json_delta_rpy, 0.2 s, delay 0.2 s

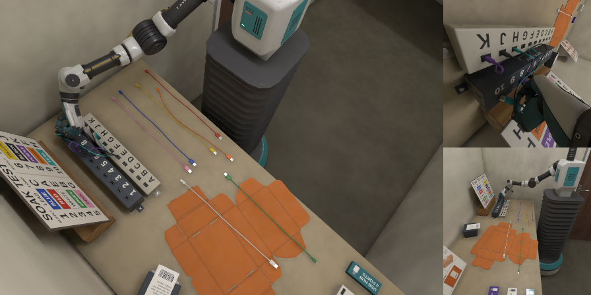R 683 -362 924, 85 -15 -50, -5 93 -36, 0, tips 16 38 107, 19 52 109, 7 45 63, -10 43 56, -22 42 51. Base. Camera 784 334 2041, -37 -17 -91, -62 78 11

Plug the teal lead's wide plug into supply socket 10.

{"arm": {"position": {"x": -3.5, "y": -3.8, "z": -0.2}, "rotation": {"roll": 6.2, "pitch": -1.5, "yaw": -1.3}}}
